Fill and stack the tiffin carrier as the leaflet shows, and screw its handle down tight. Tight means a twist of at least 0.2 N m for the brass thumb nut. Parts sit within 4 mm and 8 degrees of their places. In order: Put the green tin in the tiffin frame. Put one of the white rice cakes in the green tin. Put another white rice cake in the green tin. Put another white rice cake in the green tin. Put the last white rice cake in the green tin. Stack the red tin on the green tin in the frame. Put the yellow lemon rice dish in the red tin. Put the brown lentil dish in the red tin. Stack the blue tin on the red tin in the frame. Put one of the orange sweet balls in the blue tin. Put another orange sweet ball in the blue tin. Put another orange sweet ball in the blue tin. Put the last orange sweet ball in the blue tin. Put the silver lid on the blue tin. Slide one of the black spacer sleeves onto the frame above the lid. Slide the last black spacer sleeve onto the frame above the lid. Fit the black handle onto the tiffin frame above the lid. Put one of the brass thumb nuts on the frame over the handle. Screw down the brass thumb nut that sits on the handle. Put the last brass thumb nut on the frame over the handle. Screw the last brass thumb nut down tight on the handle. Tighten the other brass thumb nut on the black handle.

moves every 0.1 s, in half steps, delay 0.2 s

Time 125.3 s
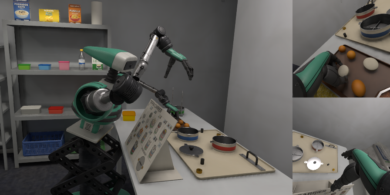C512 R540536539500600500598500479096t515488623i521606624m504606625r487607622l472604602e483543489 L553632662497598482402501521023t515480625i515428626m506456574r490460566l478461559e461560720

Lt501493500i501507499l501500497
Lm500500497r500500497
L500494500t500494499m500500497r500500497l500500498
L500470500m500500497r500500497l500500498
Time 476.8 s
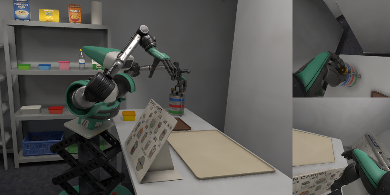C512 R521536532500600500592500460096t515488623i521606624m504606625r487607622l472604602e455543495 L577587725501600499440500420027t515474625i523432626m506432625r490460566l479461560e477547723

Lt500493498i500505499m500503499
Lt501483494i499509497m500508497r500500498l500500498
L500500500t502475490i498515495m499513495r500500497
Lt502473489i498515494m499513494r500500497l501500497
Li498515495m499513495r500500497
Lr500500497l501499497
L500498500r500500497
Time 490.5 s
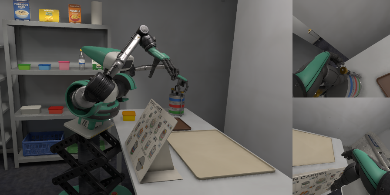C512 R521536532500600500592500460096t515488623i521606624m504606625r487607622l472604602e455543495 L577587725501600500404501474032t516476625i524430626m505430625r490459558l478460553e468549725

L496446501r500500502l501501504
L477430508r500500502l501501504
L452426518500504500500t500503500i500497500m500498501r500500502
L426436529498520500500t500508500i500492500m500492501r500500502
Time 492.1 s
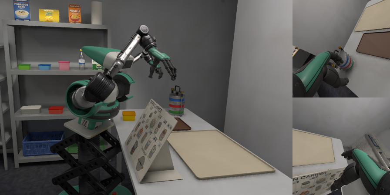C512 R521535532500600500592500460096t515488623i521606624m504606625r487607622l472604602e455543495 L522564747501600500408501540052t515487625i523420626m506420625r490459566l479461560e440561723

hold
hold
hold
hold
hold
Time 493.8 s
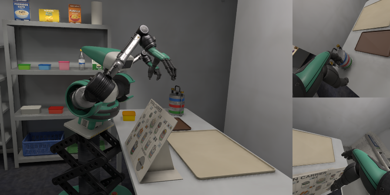C512 R521536532500600500592500460096t515488623i521606624m504606625r487607622l472604602e455543495 L520566747501600500409501541052t515487625i523420626m506420625r490459566l479461560e439562723

done
